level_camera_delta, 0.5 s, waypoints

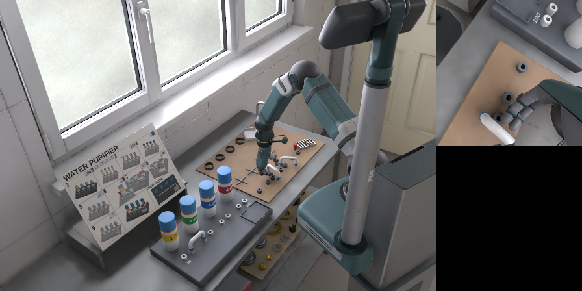R 164 1108 1403, 48 80 36, -64 60 -48, 32, tips 15 23 124, 21 70 125, 5 70 125. Base. Camera 1166, -4 57 82, 100 6 0

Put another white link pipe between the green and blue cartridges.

R500501500500500500491t500505500i500496500m499496500 B500500500
